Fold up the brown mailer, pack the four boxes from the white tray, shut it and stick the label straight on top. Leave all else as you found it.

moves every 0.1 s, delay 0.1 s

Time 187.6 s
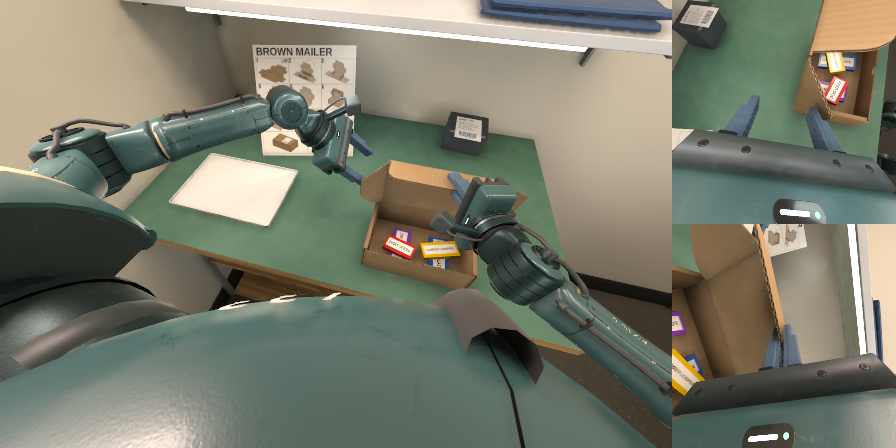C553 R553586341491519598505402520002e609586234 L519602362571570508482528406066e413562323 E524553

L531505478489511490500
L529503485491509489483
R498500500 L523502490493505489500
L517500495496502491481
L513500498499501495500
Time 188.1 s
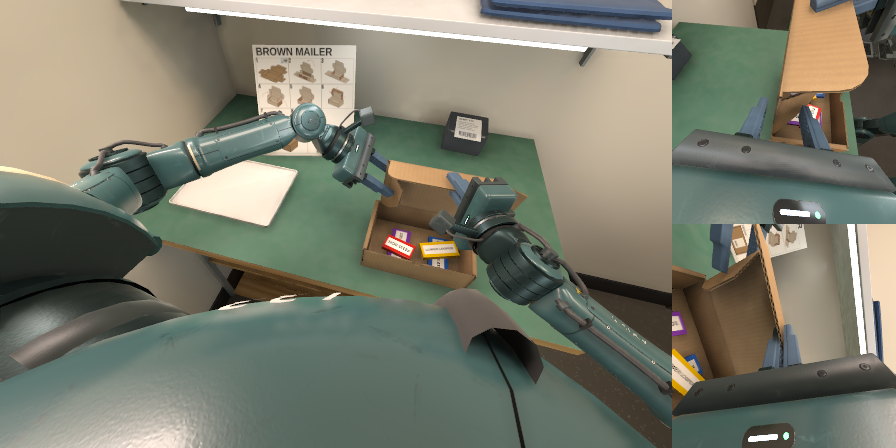C553 R553586342490519598505402520002e609586234 L532604353582556486472517405040e421571323 E524553

L511500500500500497481
L509499500
L506499501500500500487
L504500501
L504500500500500500495
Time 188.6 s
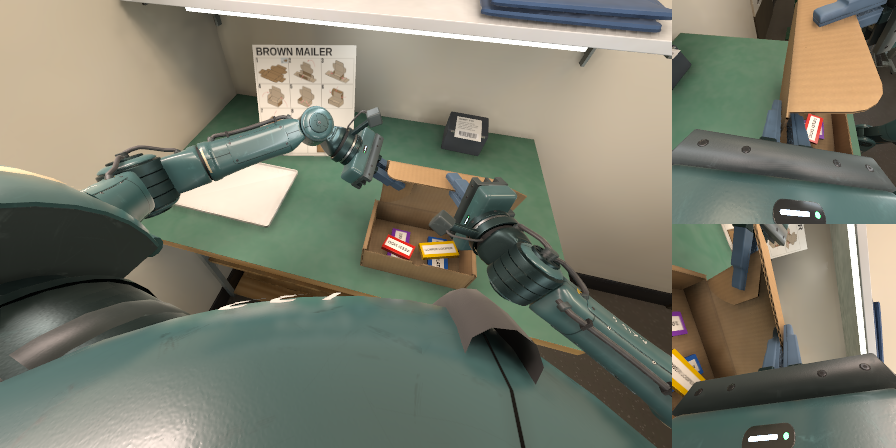C553 R553586341490519598505402520002e610586234 L536603353584553485472518406009e426573323 E524553

hold
hold
hold
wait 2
R497499499498500501513
R497498496497500501525
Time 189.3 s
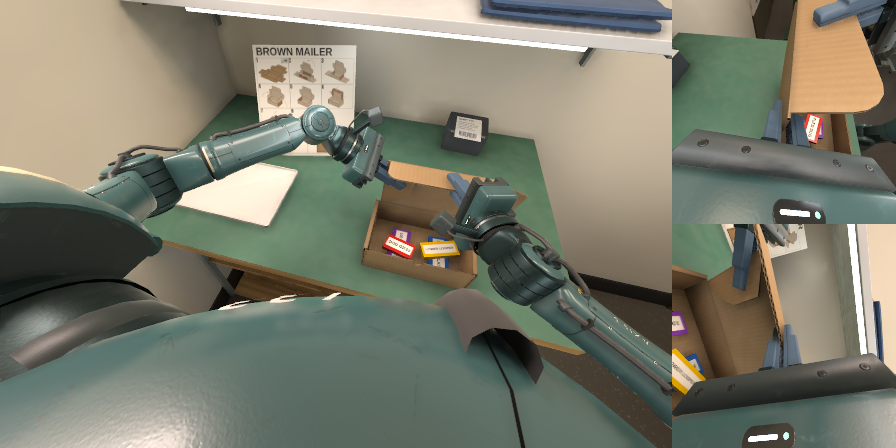C553 R553586341490520598505402520003e610586234 L537603354583553484471517406008e426573323 E524553

R498496491
R497495485498500501514
R500493475496500502500e511490491
R507493469493501504503e516486484
R528500477488503509500e523477477
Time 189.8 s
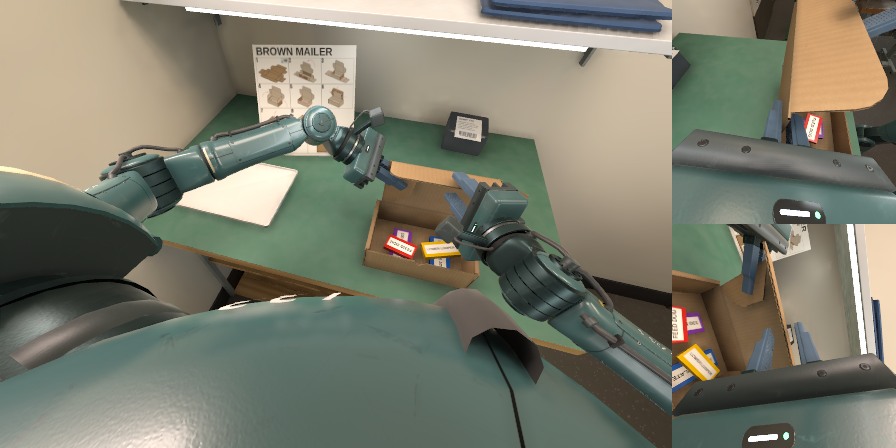C553 R552584333489525596508404526033e612584232 L537603353584553485472517406008e426573323 E524553

R549509489484505514503e528467473
R559514496482505517500
R559516498481505518503
R552517502481506517500
R544519506481506517503
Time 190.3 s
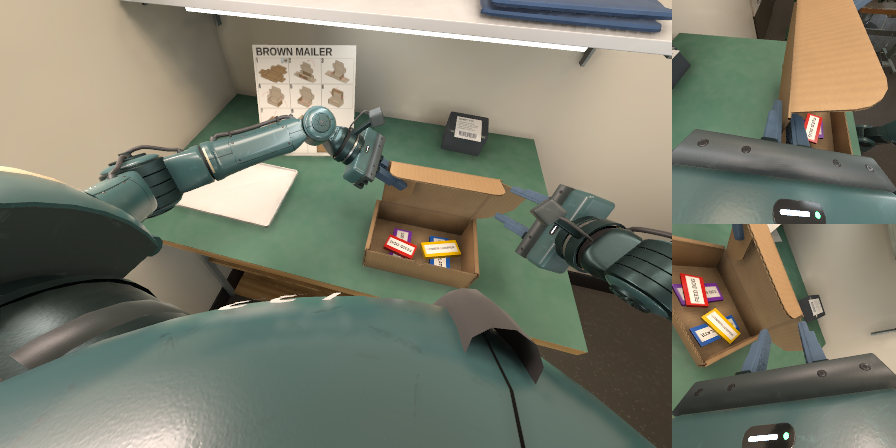C553 R578589328487550586535422551039e625567219 L537603353584553485472518406008e426573323 E524553

R538522510480505517500
R534522513481504517506 L500500500
R528518520483500515500
R524511528485495512509
R515501537491487507500
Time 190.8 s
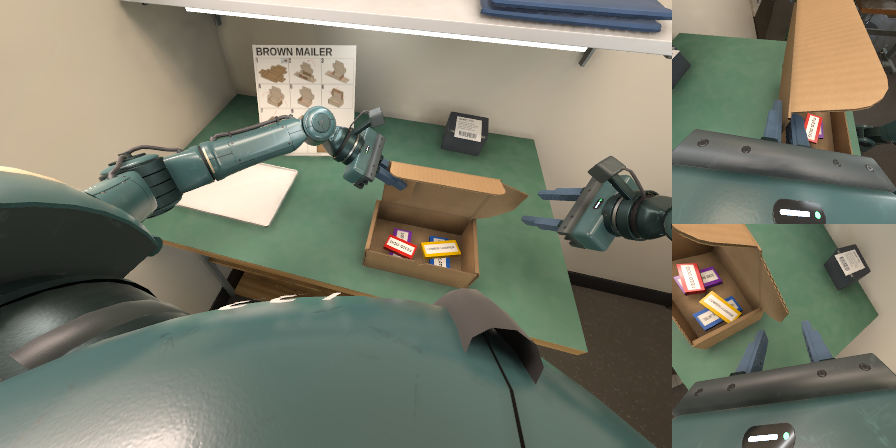C553 R597599336474570567556455569053e627560225 L537603353584553485472518406008e426573323 E524553

R505493542497481503507
R491492539500483501500
R481494528500488500500
R474498508499492502500
R471503489497494506500
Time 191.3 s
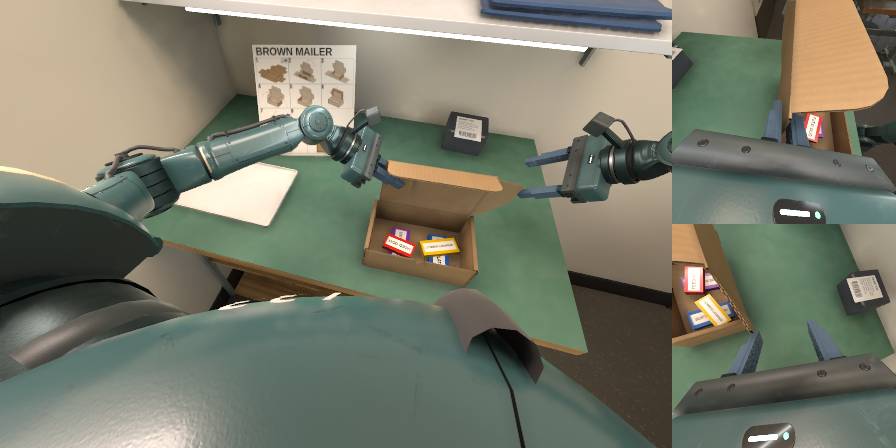C553 R597597354456573553538462584064e619560249 L535603354584553485472518406008e425573323 E524553

R468508479495494509503
R477510476494495508500
R472508481495493510500
R466508487495491512492
R463506495496490514500e488510512
